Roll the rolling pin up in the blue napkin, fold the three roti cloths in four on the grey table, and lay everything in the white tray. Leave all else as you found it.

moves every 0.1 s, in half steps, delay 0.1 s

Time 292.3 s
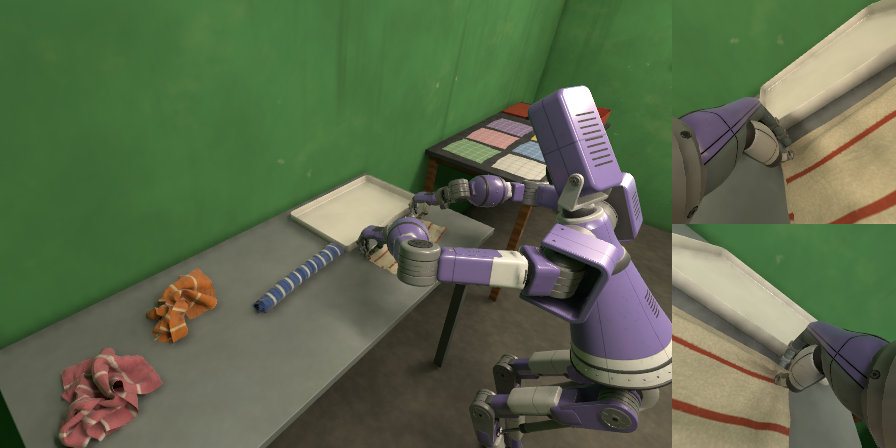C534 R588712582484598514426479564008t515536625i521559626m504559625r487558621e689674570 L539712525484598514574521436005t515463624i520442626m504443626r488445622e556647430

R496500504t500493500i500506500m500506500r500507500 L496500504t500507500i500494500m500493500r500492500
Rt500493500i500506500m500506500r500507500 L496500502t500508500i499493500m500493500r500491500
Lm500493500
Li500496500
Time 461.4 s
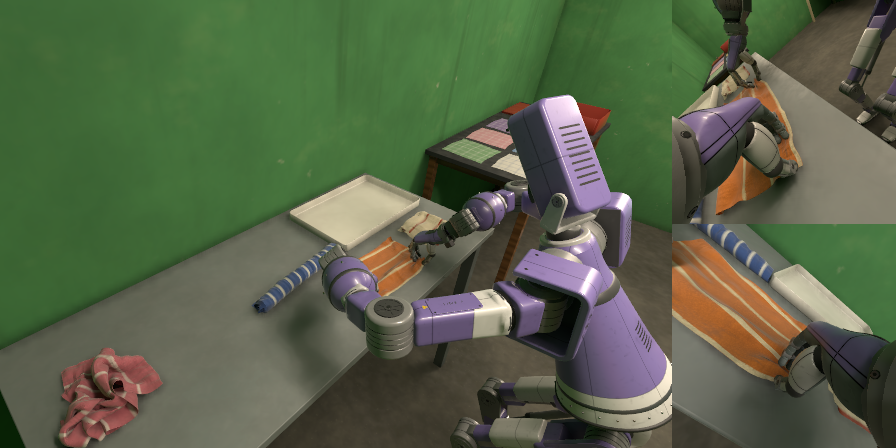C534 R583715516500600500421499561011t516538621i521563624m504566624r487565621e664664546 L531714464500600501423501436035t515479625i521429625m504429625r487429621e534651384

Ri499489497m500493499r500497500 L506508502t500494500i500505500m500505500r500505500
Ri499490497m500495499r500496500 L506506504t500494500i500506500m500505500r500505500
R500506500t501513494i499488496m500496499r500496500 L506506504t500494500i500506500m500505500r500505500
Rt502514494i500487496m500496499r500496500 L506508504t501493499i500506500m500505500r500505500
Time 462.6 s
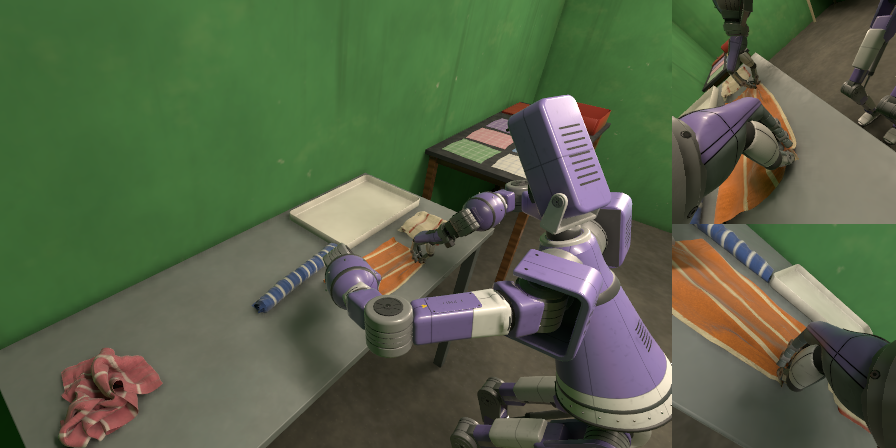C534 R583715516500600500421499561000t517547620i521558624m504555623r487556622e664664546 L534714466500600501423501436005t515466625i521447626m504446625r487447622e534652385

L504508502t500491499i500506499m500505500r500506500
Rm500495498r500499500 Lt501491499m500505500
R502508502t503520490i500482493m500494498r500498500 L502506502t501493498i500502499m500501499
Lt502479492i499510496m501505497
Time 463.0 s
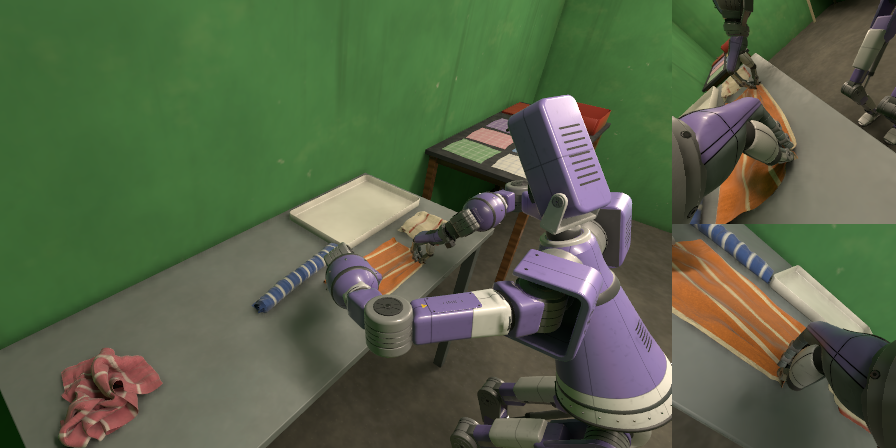C534 R582714516499600501421499561000t516547621i520558625m504554624r487554622e664664546 L534714467500600501423501436000t514464626i521450625m504451626r487453622e534651385

R502506502m501494497 Lt504468486i498517493m501509496
Rt502521489m501494497 L500506500500500498500t505463482i497520491m501511495
Ri499481492
Rt502521489
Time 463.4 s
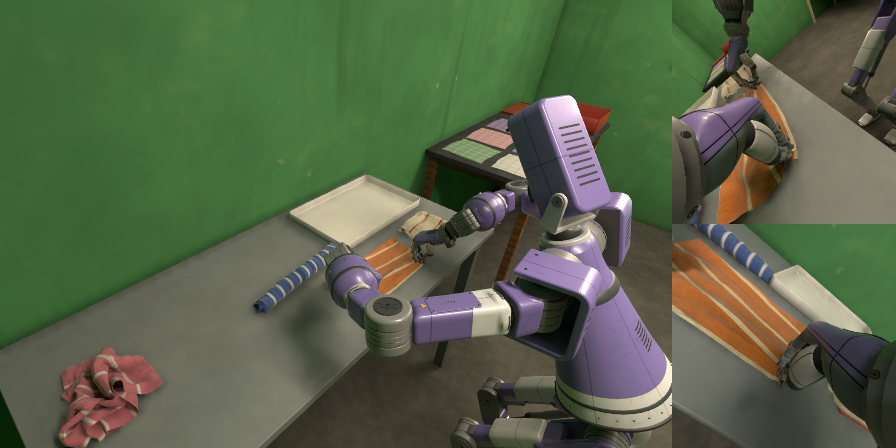C534 R583714516499600501421499561000t517547621i521558625m504554624r488552622e664664546 L534714467501600501423501436000t513460625i521453624m504451625r487453622e534652386

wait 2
R500504500 L498502498
R500500500 L498500498
R500494500 L498492500500500498500
R498486502r500499500 L500484500
R498480502502500500500m500493497 L498478502502498498500t506466483m500511494
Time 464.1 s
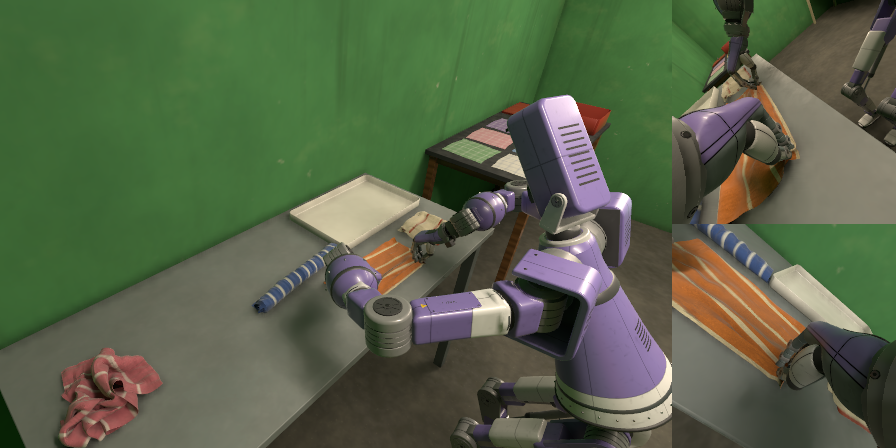C534 R583714516499600500421499561000t517547621i523558625m504554624r488552622e664664546 L534714467502600501423502436000t513460624i522454624m505451626r487453622e534652385

R498476500 L498476502502496498500
R498474500502498502500 L498474502
R500476500t502521489 L500474500502498498500i497517491
R500478502 L500476502502498498500
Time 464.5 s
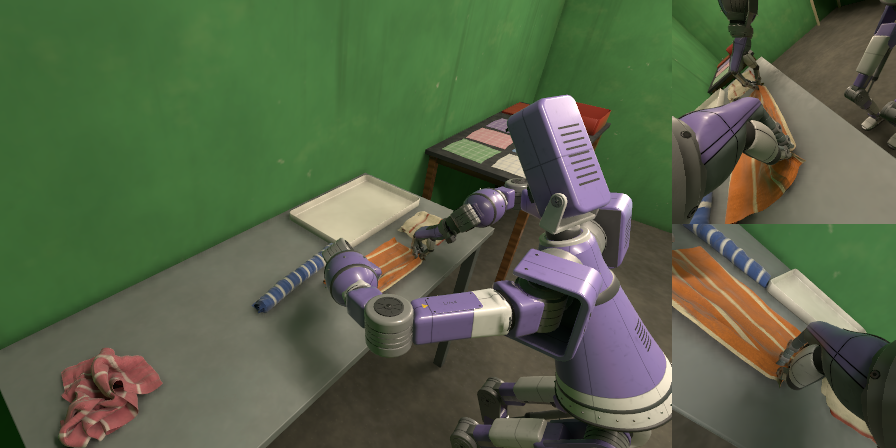C534 R582709516499600502421498561000t517547621i523558625m503552623r488551622e663662546 L534709467503600502424503435000t513459624i522454624m504451626r487453622e534650385

R498480502 L498480502
R498486500 L498486500
R500492500 L500490500500500498500
R500496500
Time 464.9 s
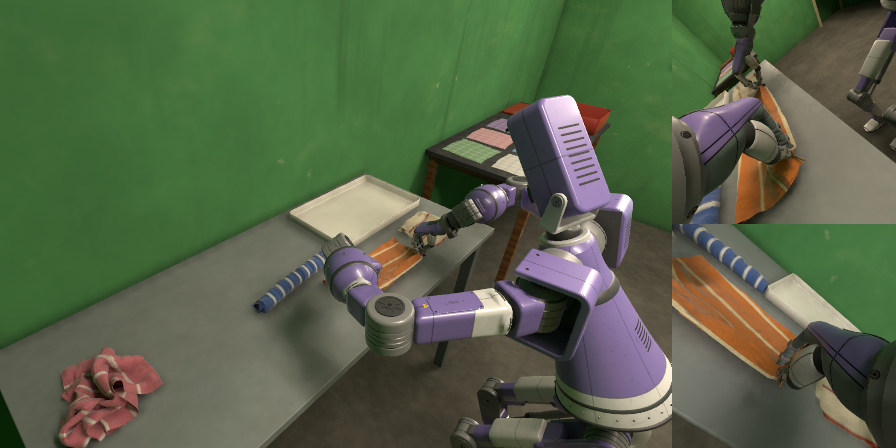C534 R582705516499600502420498561000t517547621i523558625m503552624r488551622e663661547 L534705467504600503425505434000t513459624i521453625m504451626r487453622e534649384

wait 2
R500500500
hold
R500498500 L498498500
R498492502502500502500 L498492502502498500500
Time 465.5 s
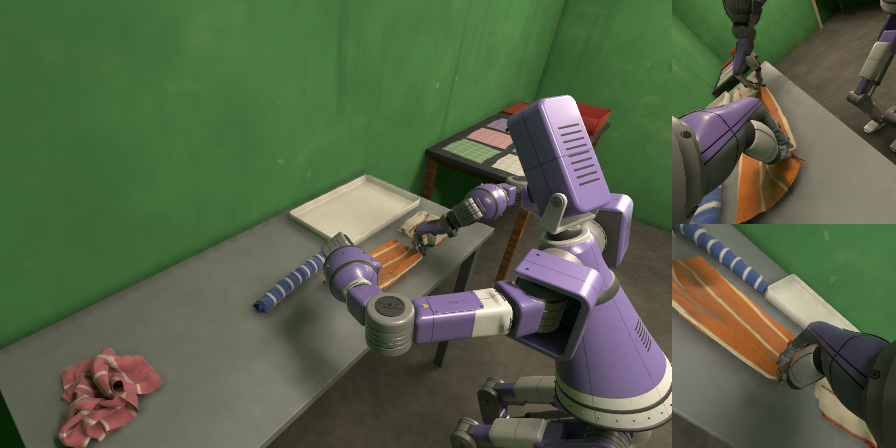C534 R582705516499600502420498560000t517547621i523558625m503552624r488551622e663660547 L534704467504600503425505434000t513459624i521453625m504451626r487453622e534649384

R494484506 L496482504502496498500
R490474510502498502500 L494466504504494498500
R488462512e496474504 L492454504504494496500e500480494
R488452512500496502500e496468504 L492444504506492494500
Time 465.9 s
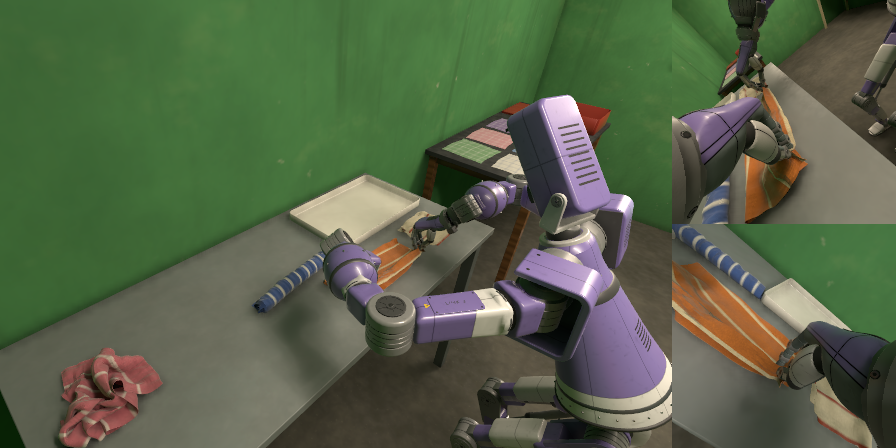C534 R580701518497600503420496560000t517547621i523558625m503552624r488551622e663659547 L533699468505600505427507432000t513459624i521453625m504451626r487453622e534648383

R486446511502496502500 L492438506506492494500
R488446512502494504500 L494436504506492492500
R488446510502494504500 L494436504506492492500
R492444508502494504500 L496434502508492492500
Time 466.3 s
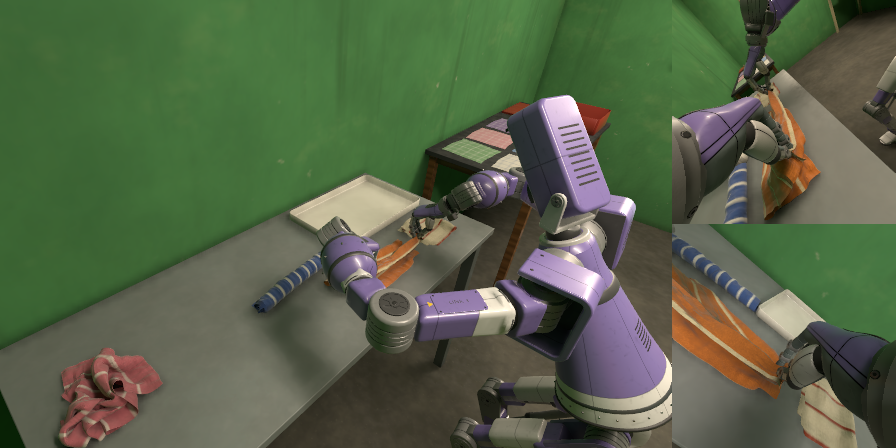C534 R578690520495600504418494557000t517547621i523558625m503552624r488551622e662653548 L532686469510599510431514429000t513459624i521453625m504451626r487453622e534644382

R494444506502494504500 L496438502508494492500e502482492
R494442506502494504500 L496438500508494492500e502480492
R496444506502492504500i497481492 L498438500508496492500
R496444504504492504500 L498438500508496492500
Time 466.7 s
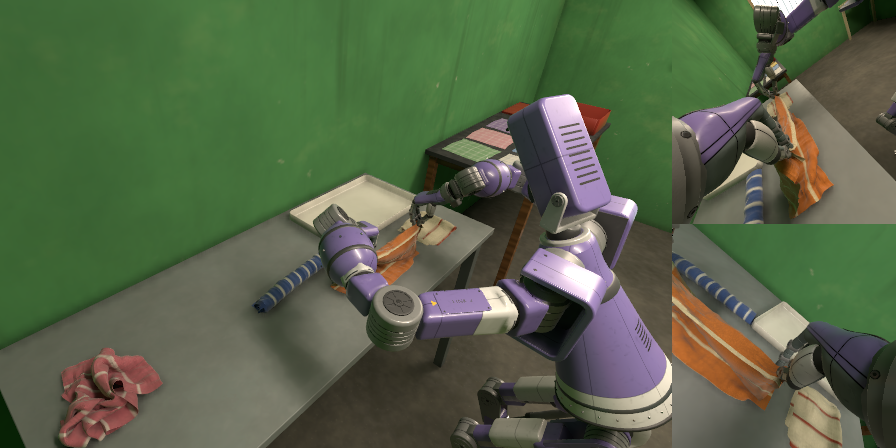C534 R576678521492600505416491553000t517547621i523558625m503552624r488551622e662648548 L531673470514598516436521427000t513459624i521453625m504451626r487453622e535641380

R498444502504492504500 L498438500508496492500
R498444500502492504500e502472500 L498440498508498492500
R502442500502492504500t503521489e508466500 L500438498510500492500
R502442500502492504500e508470500 L502438498510500490500
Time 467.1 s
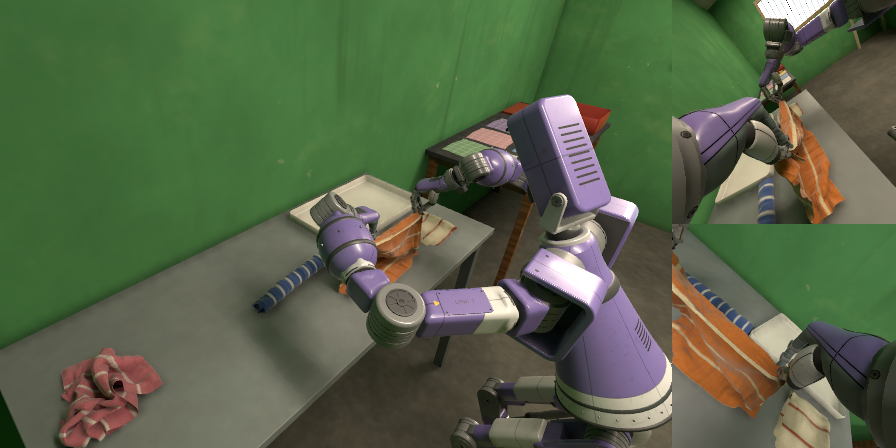C534 R576667522489599506413488548000t516547621i521558625m503552623r488551622e663643548 L531661470519596522438529427000t513459624i521453625m504451626r487453622e535639380

R504442496502492504500i499480492r500499500 L502440496510498490500
R506444494502490504500 L504442492510498490500
R508440492504488504500t502522488m501494497 L506440490512500490500
R512440490504488506500r500499500e502488498 L510442488510500490500e504486490
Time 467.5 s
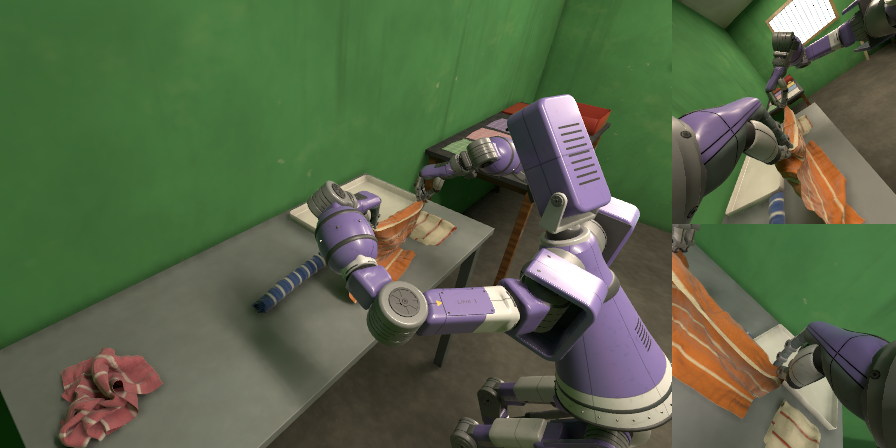C534 R576656521486599507411485543000t517548621i526556625m503552624r488551622e664637548 L532649469524593529441538429000t512459624i521453625m504451626r487453622e535637379

R514440489502488506500m501493497e512476498 L513442486510500490500e507486486
R517440487502488506500i492484493 L515440485512500488500e505490486
R519440485502488506500 L517442483512500488500
R521438483502486506500i494483493 L519440481512500488500
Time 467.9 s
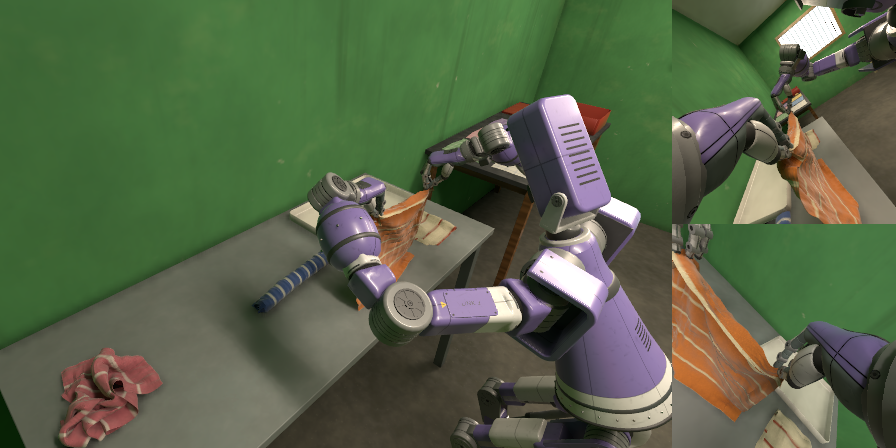C534 R579642519481598507408479534000t515549621i523556625m503552624r488550622e666633548 L535636466531587537444549433000t512459624i521453625m504451626r487453622e536635377

R523438483502486506500i499481492 L519442481512500488500e500512490
R523442483502486506500 L519446481512502488500e500520492
R521452483502488504500t503521489 L517454483510502490500e500518494
R514466489502490504500i490486493r500499500 L512468488508500492500e498510496
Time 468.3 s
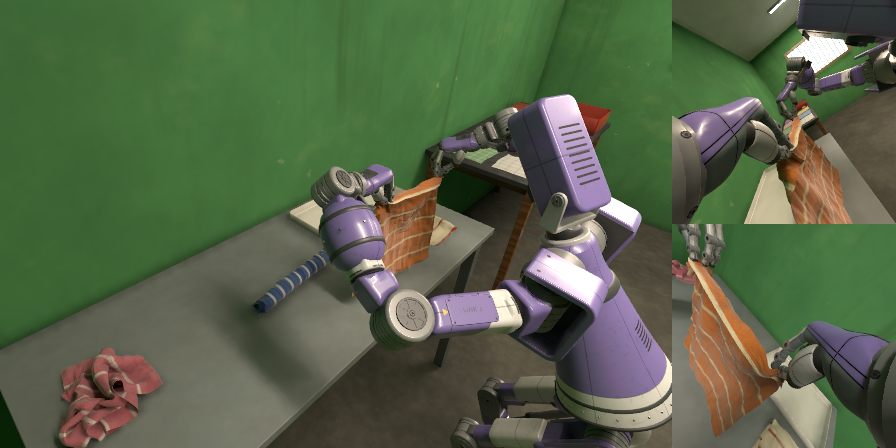C534 R584630515476597506406475524000t517549621i529553625m503553624r488550622e669628547 L539624463537581545448558438000t512459624i521453625m504451626r487453622e537636374

R508478492 L508480492e498508496
R504490496i493484493 L504490496502500498500
Ri498481491m502491496
hold
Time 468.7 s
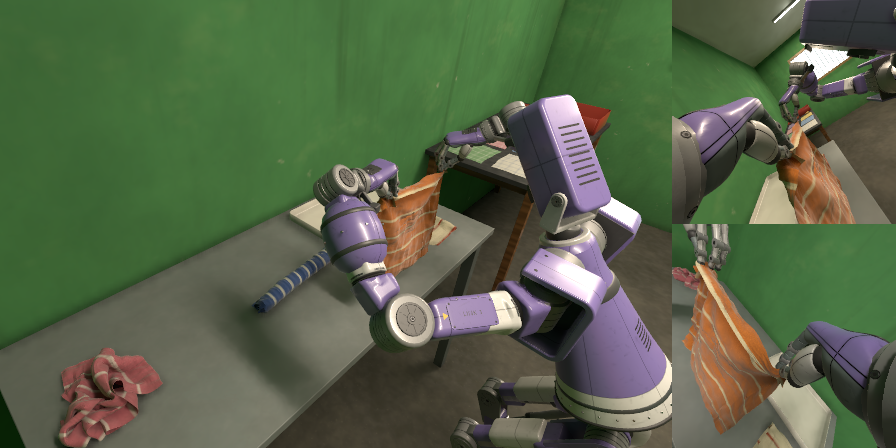C534 R585626514474596506406474521000t515551620i524556626m503555625r488549622e670627547 L540620461539579547449561440000t512459624i521453625m504451626r487453622e537637374

Ri493483492
Ri491486494
Ri492484493
Ri497482492
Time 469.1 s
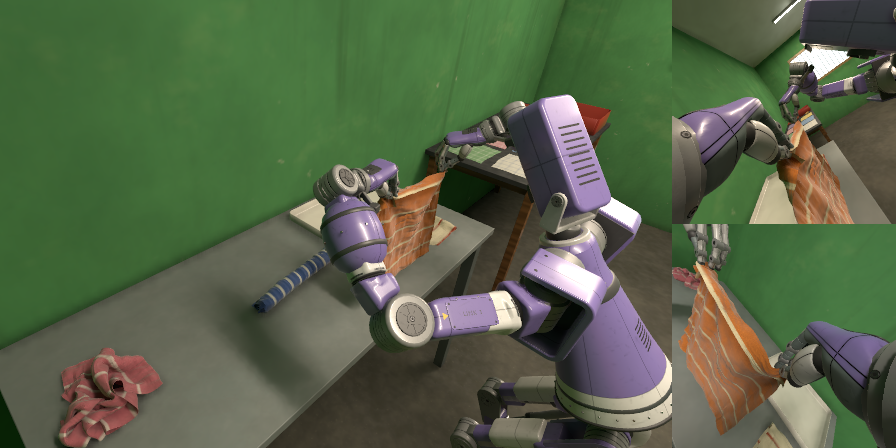C534 R585626514474596506406474521000t515551620i523555626m504555625r488549622e670627547 L540620461539579547449561440000t512459624i521453625m504451626r487453622e537638374

hold
Ri497481491
Rt503519489i491485493m501489494
hold
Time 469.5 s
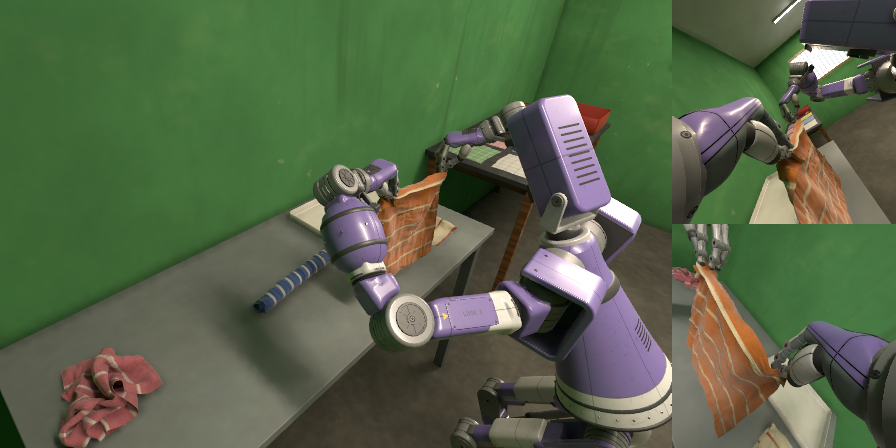C534 R585626514474596506406474521000t516551620i529553625m504555626r488549622e670627547 L540620461539579547449561440000t512459624i521453625m504451626r487453622e537638374

hold
Ri496482492
hold
hold
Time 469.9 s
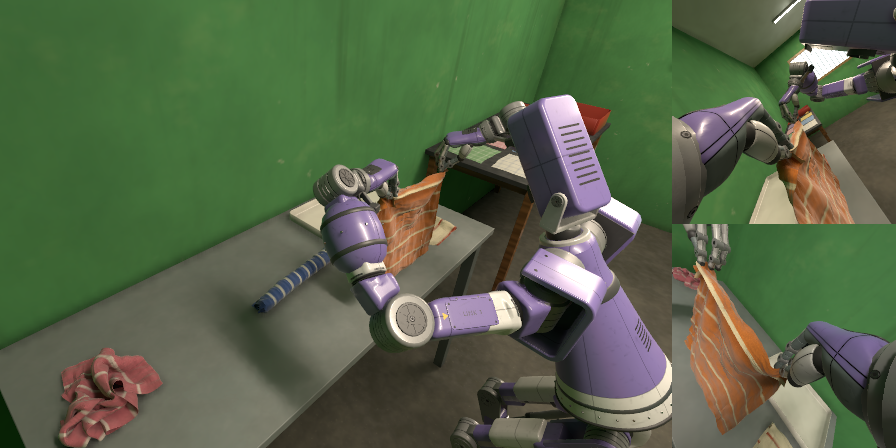C534 R585626514474596506406474521000t515552620i525555626m504556626r488549622e670627547 L540620461539579547449561440000t512459624i521453625m504451626r487453622e537638374

hold
Ri493483492
hold
hold
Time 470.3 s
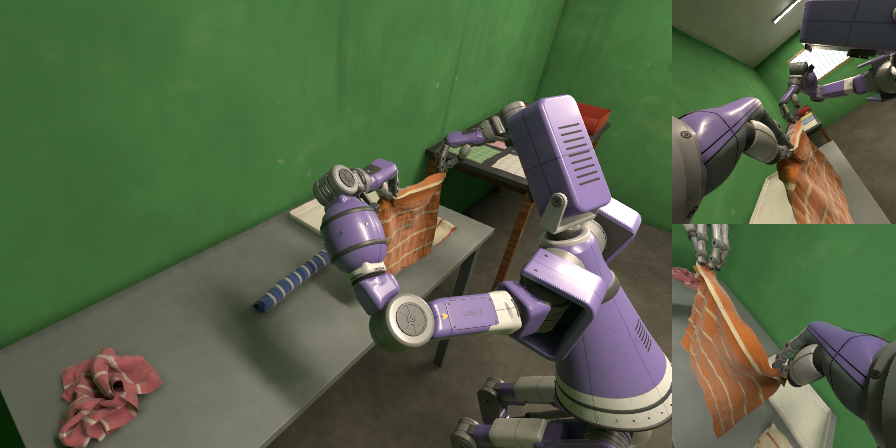C534 R585626514474596506406474521000t516552620i528554625m504556626r488549622e670627547 L540620461539579547449561440000t512459624i521453625m504451626r487453622e537638374

Ri492484492
hold
hold
hold
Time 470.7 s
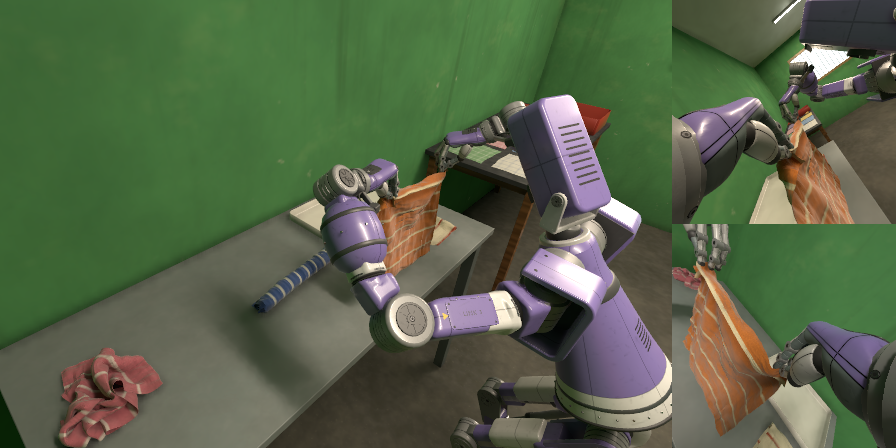C534 R585626514474596506406474521000t515552620i525554625m504556626r488549622e670627547 L540620461539579547449561440000t512459624i521453625m504451626r487453622e537638374

hold
hold
hold
hold
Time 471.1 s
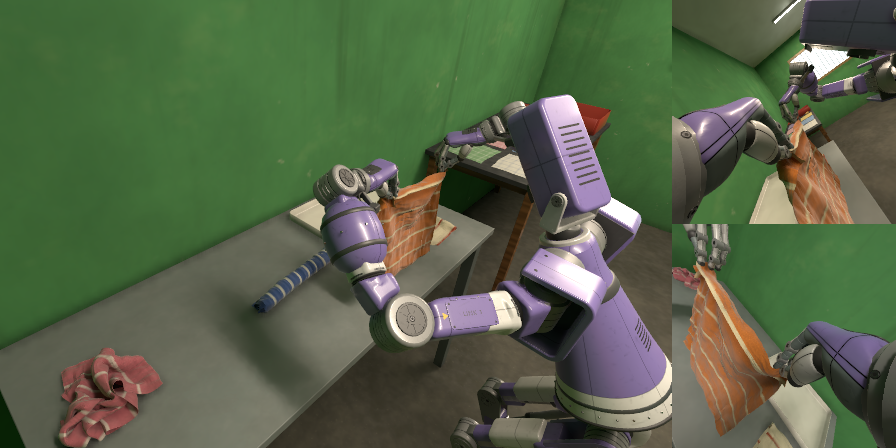C534 R585626514474596506406474521000t515552620i525554625m504556626r488549622e670627547 L540620461539579547449561440000t512459624i521453625m504451626r487453622e537638374

hold
hold
R502502498 L502502498
R506506496 L504506496
R508512492500500498500e504502500 L508512492e502516492
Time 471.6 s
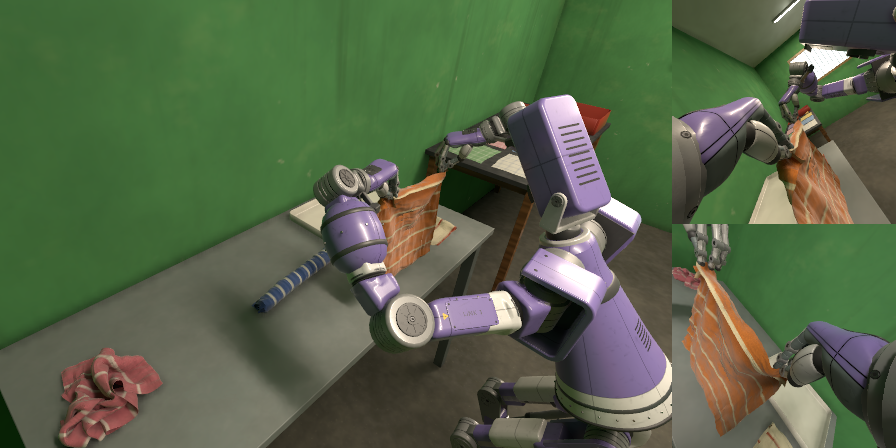C534 R586627513474596506406474521000t515552620i525554625m504556626r488549622e670627547 L541620461539579547449561440000t512459624i521453625m504451626r487453622e537638374

R510516490498500498500e508502500 L512516488e502520488
R512520490498502496500 L512520488500502500500e505516484
R512524490 L512522490
R508526492498502496500 L510524492498502500500
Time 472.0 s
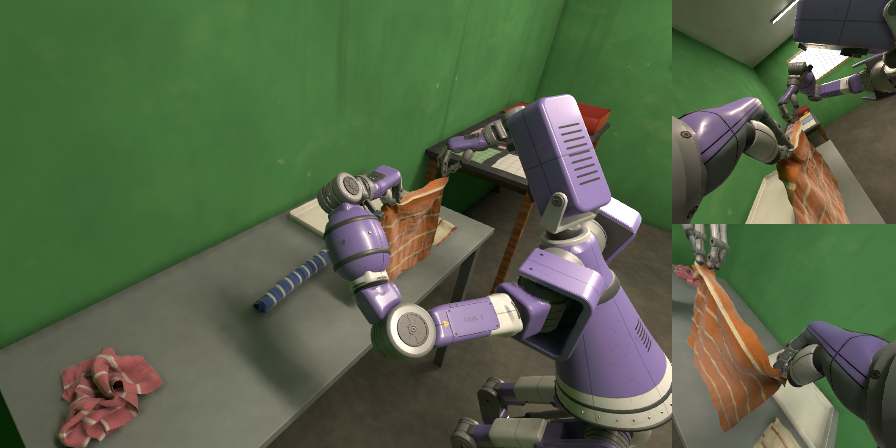C534 R588630511476597506406475522000t515552620i525554625m504556626r488549622e671627547 L543624459540579547449561440000t512459624i521453625m504451626r487453622e537641371

R504526496498502496500 L506524494
R500524500498504496500 L502526498498500502500
R498524502 L498526502496500504500
R494526504500504498500 L494524506496500504500
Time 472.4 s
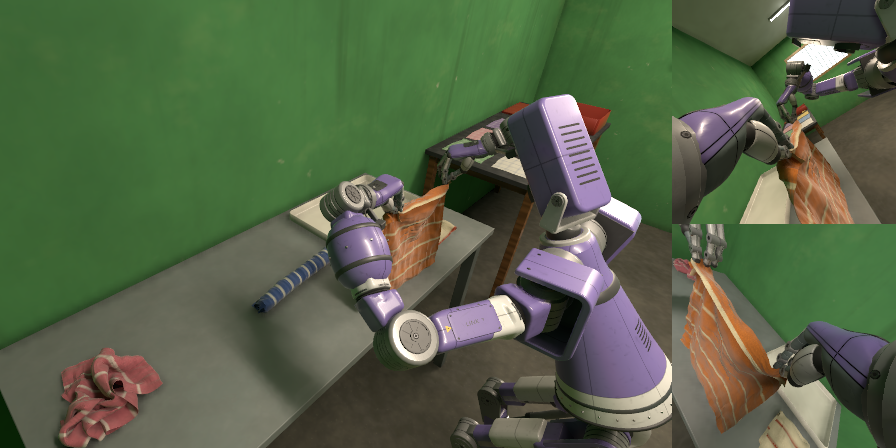C534 R589635511479598505406478524000t515552620i525554625m504556626r488549622e672629548 L544629458539580546448560439000t512459624i521453625m504451626r487453622e538642368

R492528508500504498500 L492526510494500504500
R488526512500506498500 L488526512494500504500
R486524511500506500500 L485524513494500506500
R481522515500506500500 L483522515
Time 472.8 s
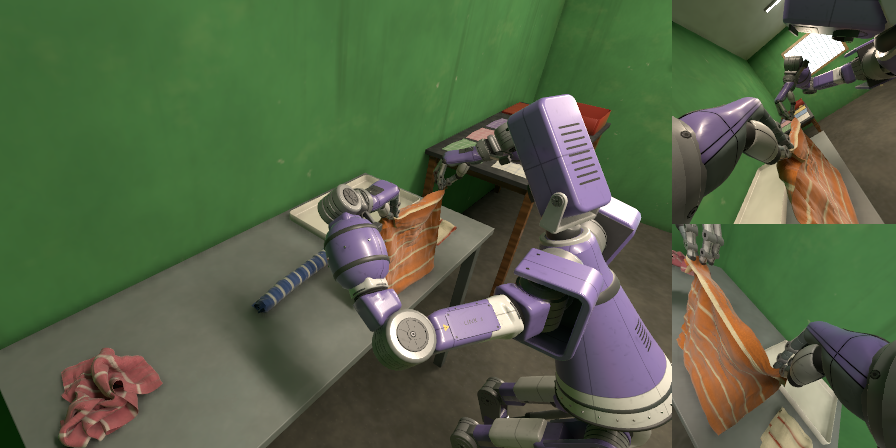C534 R587641513480598506406479528000t515552620i525554625m504556626r488549622e671631548 L542634460537583542446556437000t512459624i521453625m504451626r487453622e538643370

R479520517500504500500 L481520517496500504500
R475520521500504500500 L477520521496500504500
R473520523500506500500 L475518525496500504500
R473522523500506500500 L473520525496498504500
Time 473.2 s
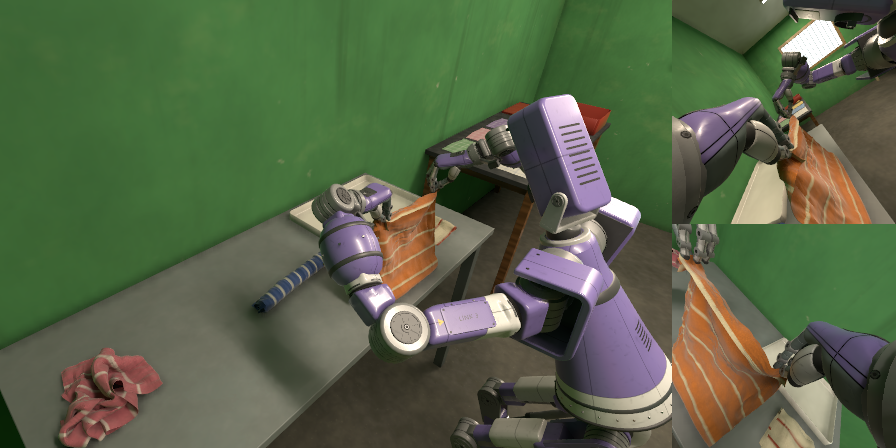C534 R582645516480598506407479531000t515552620i525554625m504556626r488549622e669634548 L538639464534585540445553435000t512459624i521453625m504451626r487453622e536644374

R473524523500508500500 L473522525496498506500e493494526
R475524523500508500500 L475524523494500506500
R473526523500508500500 L475526523494500506500
R473528523500508500500 L475528525494500506500
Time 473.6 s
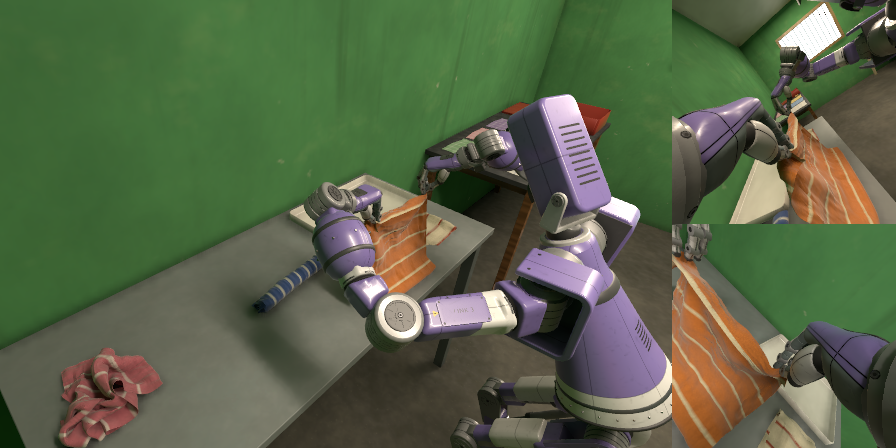C534 R577649520481598507409480535000t515552620i525554625m504556626r488549622e667636548 L533643468532587537444549434000t512459624i521453625m504451626r487453622e535644380

R471530523500508500500 L473528525492500508500
R473530525500508498500 L473530525492500510500
R471532525500510498500e484510499 L473530527492500510500
R471532525500510498500e486506499 L473532527492500508500
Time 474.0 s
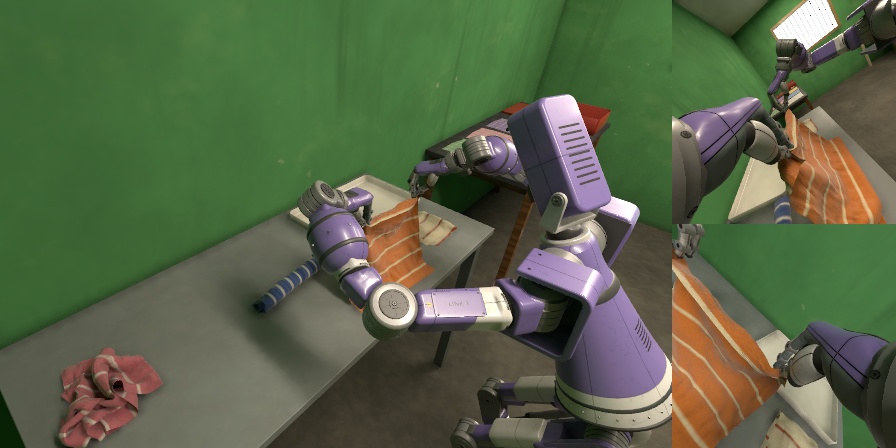C534 R571656526483598508411481541000t515552620i525554626m504556626r488549622e663639548 L527649474527591532441542431000t512459624i521453625m504451626r487453622e533644387

R471532523498510498500 L473530525490500508500
R473532523498510498500 L473532525490500508500
R473530523498510498500 L475530525492498508500
R473532523498508498500 L475532525494498508500e501494530
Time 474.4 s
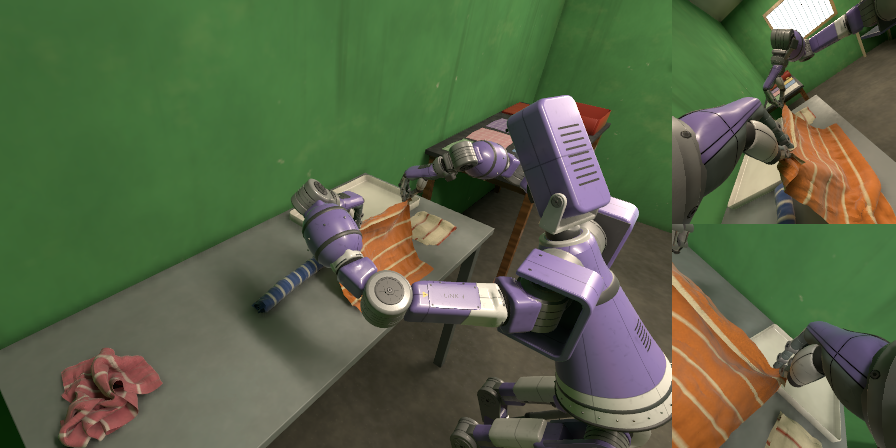C534 R565662530485598508414483547000t515552620i525555626m504556626r488549622e660641548 L521656479523594525439534428000t512458624i521453625m504451626r487453622e533644395

R473532523498508498500 L475530523494500510500
R473530523500510498500 L475530523492500508500
R473532523498510496500 L477532525492500508500
R473532523498510496500 L475534525492500508500
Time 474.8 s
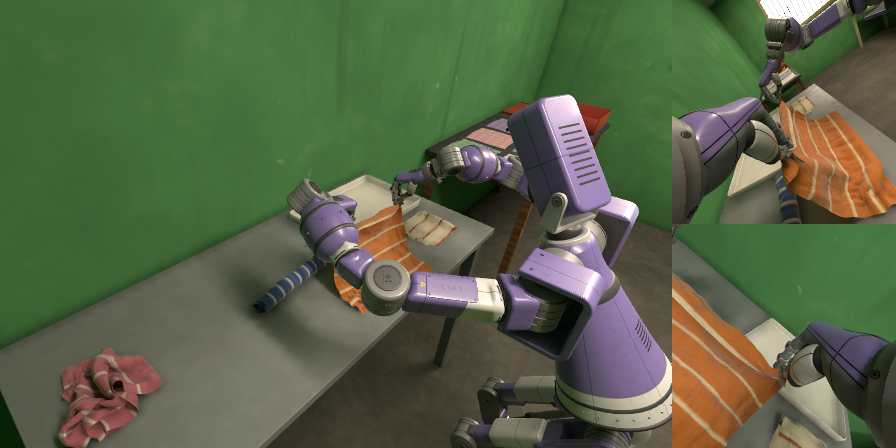C534 R560669535487599508416485553000t515552620i525555626m504556626r488549622e655644547 L516662483518596520438527427000t512458624i521453625m504450626r487453622e533643402

R473532523498508496500 L475532523492500508500
R477528521498508498500 L477530521494500508500
R479526517498508498500 L481526519494500506500
R485520513 L485520513496500504500
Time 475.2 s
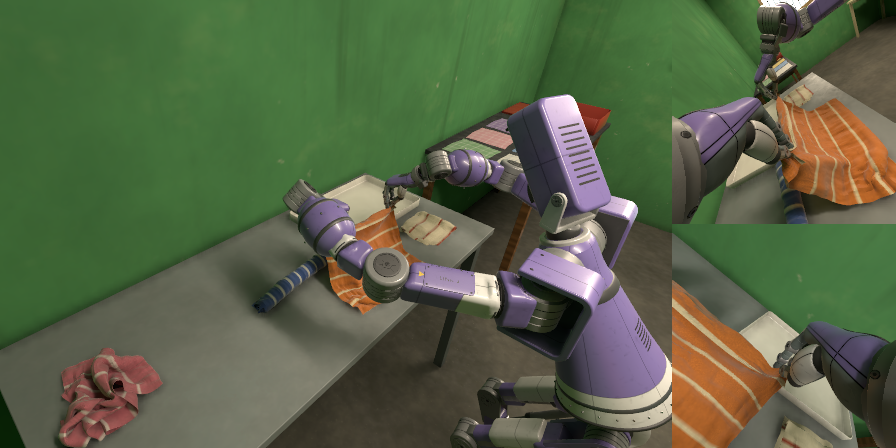C534 R555675539490599506419489558000t515552620i525555626m504556626r488549622e650646545 L511669488513598515436520426000t512458624i521453625m504450626r487453622e534642411

R490512508500504498500 L490512510498500504500
R496506504
hold
R500500500 L500500500
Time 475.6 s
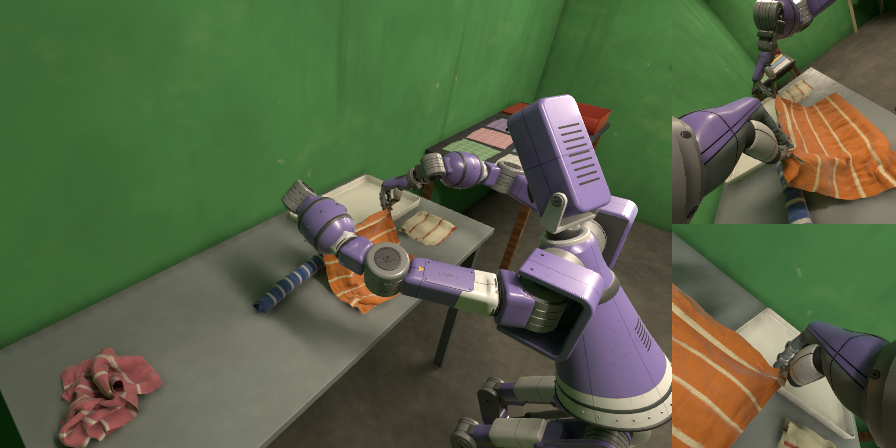C534 R553677541492599506421490560000t515552620i525555626m504556626r488549622e648647545 L509671489511598514436518425000t512458624i521452625m504450626r487453622e535642416

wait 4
R498500502500500502500
R496500504 L498502502
R492500508502500502500 L496504504
R488500512504500504500 L494506506500500498500
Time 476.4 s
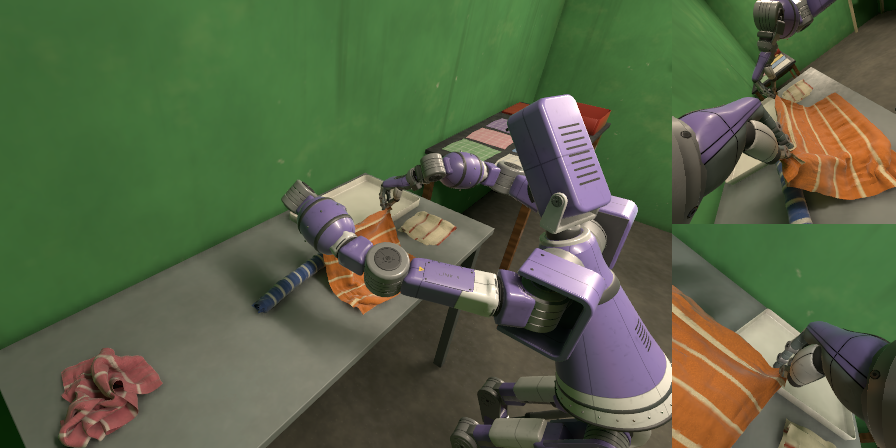C534 R552677541491599506421489560000t515552620i525555626m504556626r488549622e648648545 L509672489511598514436518425000t512458624i521452625m504450626r487453622e535642416

R485500513504498506500 L492508506
R485500513504498506500 L492508506
R483500513506498506500 L494508506
R483500513506498506500 L492508506500498500500
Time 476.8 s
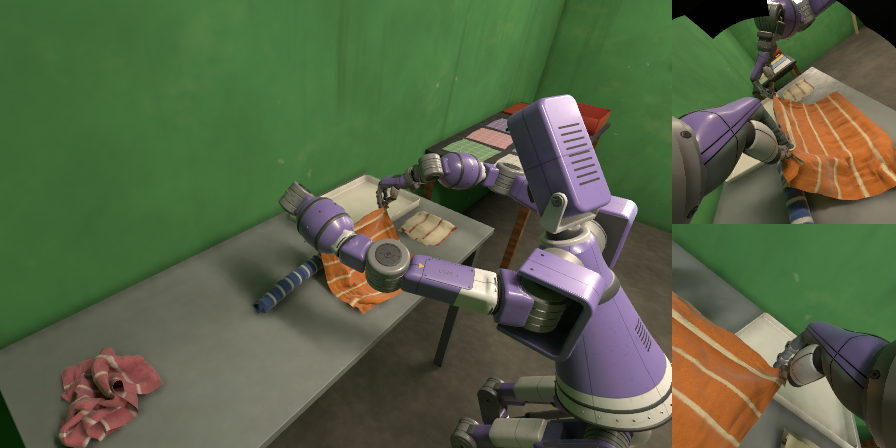C534 R550677543488599508420485559000t515552620i525555626m504556626r488549622e647648544 L507673490512598514436519425000t512458624i521452625m504450626r487453622e536642420

R483500515504498506500 L492510508502498498500
R483500515504500506500 L492510508
R483500513504500506500e500496500 L494508506
R486500511504498506500e498496500 L494506506
